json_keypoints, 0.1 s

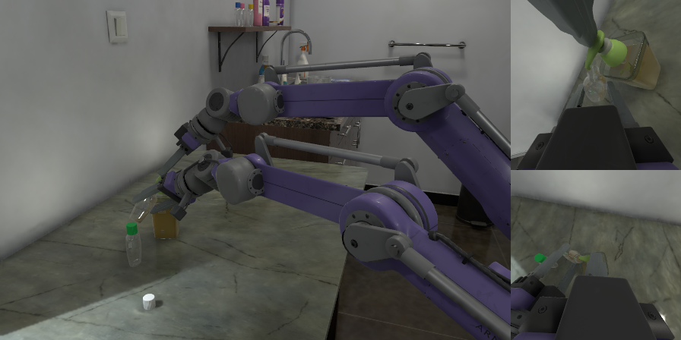R 745 -321 177, 69 6 -72, 10 -100 1, 0. L 760 -256 112, 85 -14 -51, -50 -53 -69, 42. Camera 219 523 524, 30 -89 -33, -95 -32 1
{"right": {"points": [662.4, -328.4, 264.0, 744.1, -310.9, 177.3, 746.0, -330.8, 177.4]}, "left": {"points": [657.7, -238.9, 172.8, 744.3, -272.4, 90.7, 775.3, -239.1, 133.5]}}

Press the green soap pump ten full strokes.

{"right": {"points": [666.7, -329.1, 253.5, 745.8, -311.1, 164.4, 747.9, -331.2, 164.5]}, "left": {"points": [659.7, -239.9, 171.2, 747.6, -271.7, 90.9, 775.7, -241.6, 129.6]}}
